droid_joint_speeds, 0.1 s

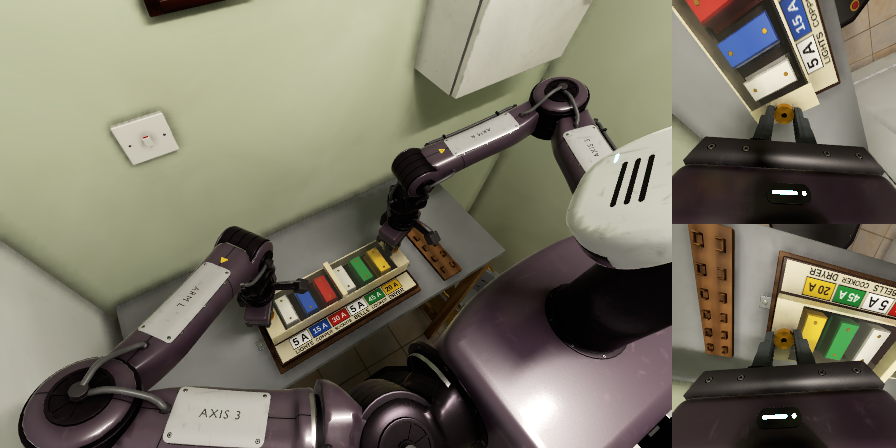R joints 98 28 -110 111 -72 0 154, 406 -82 950, 0 0 -100, -31 95 0, 27. L joints 112 60 -128 118 -68 0 -157, 405 275 951, 1 1 -100, -84 54 0, 26. Torso joints 790. Base. Camera 83 298 1734, 48 -30 -82, -51 -86 2

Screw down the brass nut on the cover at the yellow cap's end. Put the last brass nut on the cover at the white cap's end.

[0.00, 0.00, 0.00, 0.00, 0.00, 0.00, 0.00, 0.62, 0.02, 0.00, 0.02, 0.01, -0.03, 0.02, 0.01, 0.67, 0.000, 0.000, 0.000, 0.00]
